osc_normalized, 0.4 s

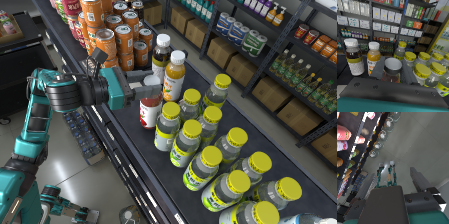R 483 -225 1235, 0 0 -100, 0 -100 0, 94. L 483 360 1597, 81 56 -17, 57 -82 0, 43. Camera 538 9 1980, 0 57 -82, 98 15 11

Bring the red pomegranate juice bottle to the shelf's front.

[0.000, 0.000, 0.000, 0.000, 0.000, 0.000, -1.00, -0.111, -0.085, -0.073, 0.000, 0.000, 0.000, 0.30]
